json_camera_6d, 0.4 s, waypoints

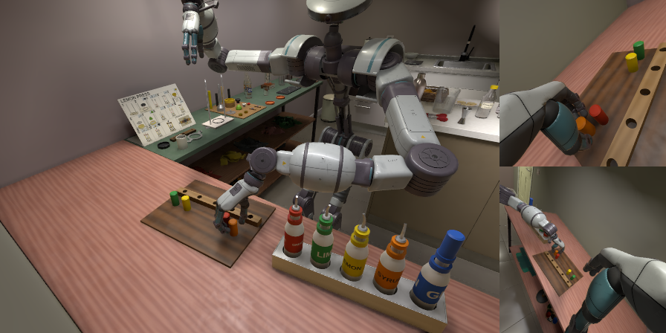R -222 -459 1080, 4 85 52, -11 52 -85, 119, tips 21 -14 152, 30 130 154, 6 130 155. L -55 193 878, 4 85 52, 88 -28 39, 39, tips 22 -28 153, 34 -87 155, 9 -88 154. Base. Camera 677, -4 -85 -52
{"right": {"position": [-0.222, -0.459, 1.080], "rotation": [0.993, 0.024, -0.115, -0.111, 0.521, -0.846], "gripper": 0.119, "thumb": [0.021, -0.014, 0.152], "index": [0.030, 0.130, 0.154], "middle": [0.006, 0.130, 0.155]}, "left": {"position": [-0.055, 0.193, 0.878], "rotation": [-0.479, -0.440, 0.760, 0.877, -0.279, 0.391], "gripper": 0.039, "thumb": [0.022, -0.028, 0.153], "index": [0.034, -0.087, 0.155], "middle": [0.009, -0.088, 0.154]}, "base": [0.000, 0.000, 0.000]}

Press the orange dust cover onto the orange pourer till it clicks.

{"right": {"position": [-0.221, -0.459, 1.080], "rotation": [0.992, 0.021, -0.121, -0.114, 0.525, -0.844], "gripper": 0.119, "thumb": [0.021, -0.014, 0.152], "index": [0.030, 0.130, 0.154], "middle": [0.006, 0.130, 0.155]}, "left": {"position": [-0.055, 0.193, 0.878], "rotation": [-0.479, -0.440, 0.760, 0.877, -0.279, 0.391], "gripper": 0.016, "thumb": [0.022, -0.042, 0.153], "index": [0.034, -0.078, 0.155], "middle": [0.009, -0.074, 0.155]}, "base": [-0.001, 0.000, 0.000]}
